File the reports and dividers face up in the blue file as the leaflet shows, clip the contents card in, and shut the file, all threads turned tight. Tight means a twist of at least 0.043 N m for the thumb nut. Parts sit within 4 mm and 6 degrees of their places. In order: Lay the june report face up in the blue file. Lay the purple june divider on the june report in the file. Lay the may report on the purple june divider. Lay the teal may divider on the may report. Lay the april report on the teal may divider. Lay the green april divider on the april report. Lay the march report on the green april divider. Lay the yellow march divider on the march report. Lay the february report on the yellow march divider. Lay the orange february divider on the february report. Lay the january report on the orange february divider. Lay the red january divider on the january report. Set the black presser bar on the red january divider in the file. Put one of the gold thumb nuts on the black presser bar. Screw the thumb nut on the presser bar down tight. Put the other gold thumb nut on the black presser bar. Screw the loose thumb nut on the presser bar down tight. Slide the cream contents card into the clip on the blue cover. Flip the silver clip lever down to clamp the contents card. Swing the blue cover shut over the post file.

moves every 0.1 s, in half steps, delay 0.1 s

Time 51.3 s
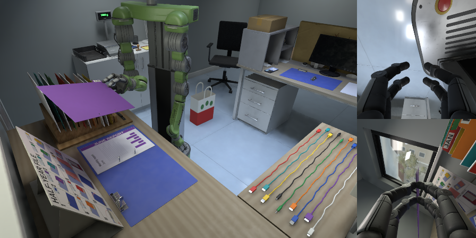C533 R419610481452467418457590489000t518495645i518505645m482506645r482495645e420649602 L507795586526594524429502570029t518523646i518478647m482478647r482522647e504665598

R545596526509520472500
R547596527507520473500
R548594529507520473500
R549594530509520475500
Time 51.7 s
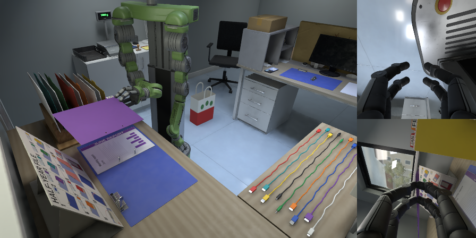C533 R429632486436483425475597499000t518495645i518505645m482506645r482495645e428650600 L507795586526594524429502570029t518523646i518478647m482478647r482522647e504665598

R548592531509518475500
R546586530507516476500
R539570526506514480500
R531552520504510484500
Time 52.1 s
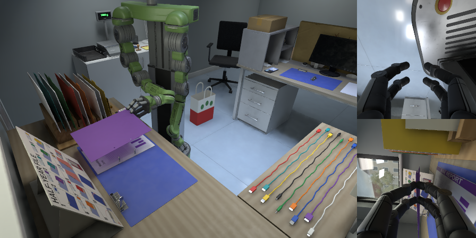C533 R439651493426499433493600507000t518495645i518505645m482506645r482495645e437648596 L507795586526594524429502570029t518523646i518478647m482478647r482522647e504665598

R517526511503506492500
hold
R497498503
R497498503
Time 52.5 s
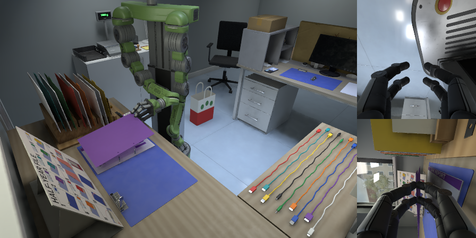C533 R442657495423504436498600509000t518495645i518505645m482506645r482495645e441646594 L507795586526594524429502570029t518523646i518478647m482478647r482522647e504665598

hold
Rm500464473r500534476
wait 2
R497498503
hold
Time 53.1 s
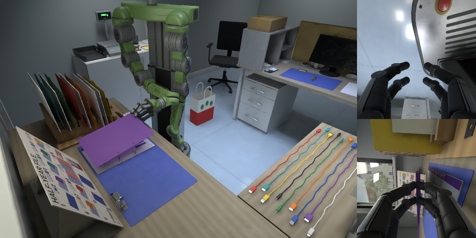C533 R442657495423505436498600509000t518495645i518505645m482506645r482495645e441646594 L507795586526594524429502570029t518523646i518478647m482478647r482522647e504665598

hold
R499500501
R499508501497500503500
R500520503496500510500
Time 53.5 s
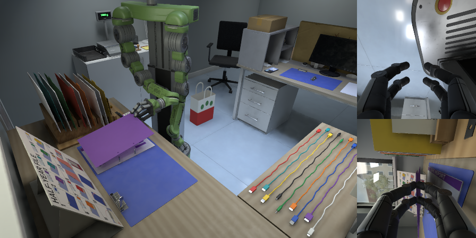C533 R442657495423504436498600509000t518495645i518505645m482506645r482495645e441646594 L507795586526594524429502570029t518523646i518478647m482478647r482522647e504665598

R501530504494500514500
R501534504494498514500
R501528504494498511500
R501520504496498510500
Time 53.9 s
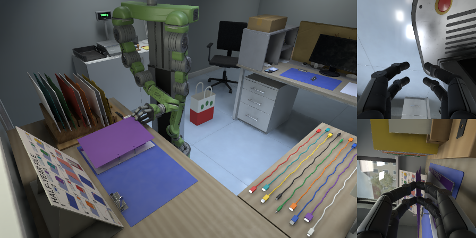C533 R442663495424495436489599506000t518495645i518505645m482506645r482495645e442647593 L507795586526594524429502570029t518523646i518478647m482478647r482522647e504665598

R500510503499500507500
R499506501
R500502500503500503500
R500500500506500506500
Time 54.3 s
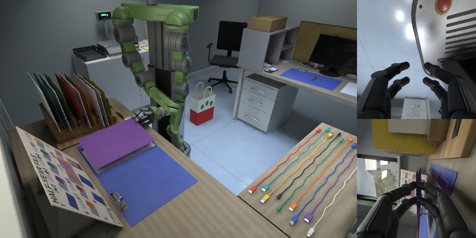C533 R442665495424491436485599505000t518495645i518505645m482506645r482495645e443647592 L507795586526594524429502570029t518523646i518478647m482478647r482522647e504665598

R501498501507500507500
R500498500507500507500
R501500499508500509500
R501498499508500509500
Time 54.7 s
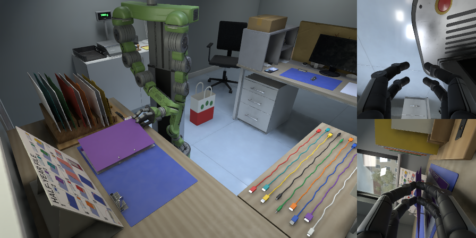C533 R443666495424491435480597511000t518495645i518505645m482505645r482495645e443647592 L507795586526594524429502570029t518523646i518478647m482478647r482522647e504665598

R500498500506500506500
R499500501503500503500
hold
R500498503
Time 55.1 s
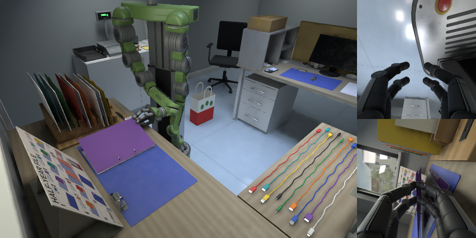C533 R443666494425491435476596515000t518495645i518505645m482505645r482495645e443646591 L507795586526594524429502570029t518523646i518478647m482478647r482522647e504665598

hold
R499498501504502493500t500513493i500481489m500480489r500519490
R499500501511504480500t500501500i500499500m500499500r500501500
R499502501516508473500t500499500i500501500m500501500r500499500
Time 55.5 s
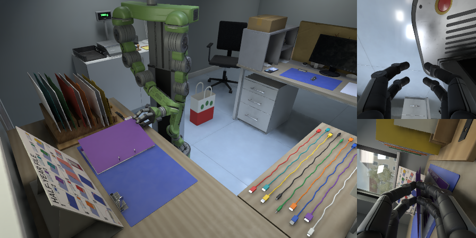C533 R443666494424496435480596517000t518494645i518506645m482506645r482495646e443646591 L507795586526594524429502570029t518523646i518478647m482478647r482522647e504665598

R499504501517508472500t500499500i500501500m500501500r500499500
R499506501519508470500t500498499i500501499m500501499r500499499
R497506503519508468500t500498499i500501499m500502499r500498499
R496508501517508469500t500495500i500505500m500505500r500494500
